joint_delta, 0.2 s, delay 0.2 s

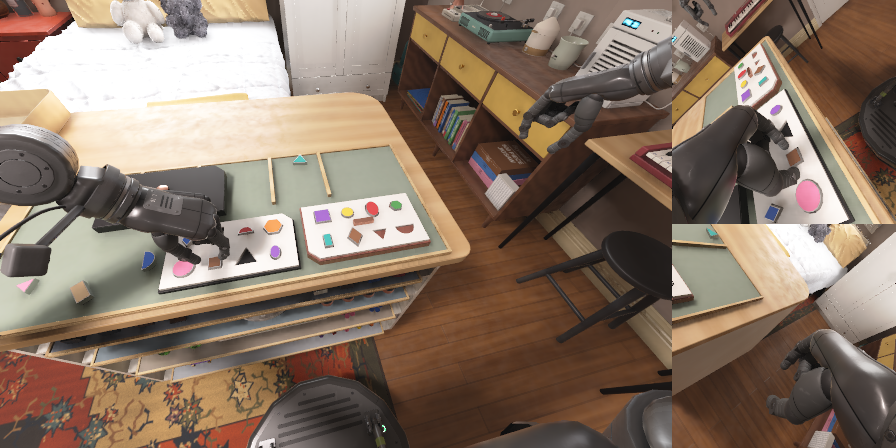R joints 73 81 -36 87 98 -84 -20, 475 -497 144, -1 0 -100, 90 43 -1, 24, tips 15 20 124, 15 74 126, 6 43 74, -10 40 66, -22 39 60. L joints 101 57 -86 119 112 -62 -33, 399 129 46, 0 0 -100, 0 100 0, 16, tips 15 -26 125, 15 -67 126, 7 -45 62, -10 -42 56, -22 -42 51. Torso joints 184. Base. Camera 152 -19 417, 58 -16 -80, -22 -98 3

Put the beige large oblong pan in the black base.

R500500500501500500500501t500501500i500500500m500500500r500500500l500499499 L499658528530507482523499t500500500i500500500m500502509r500502508l500502506 B500500500
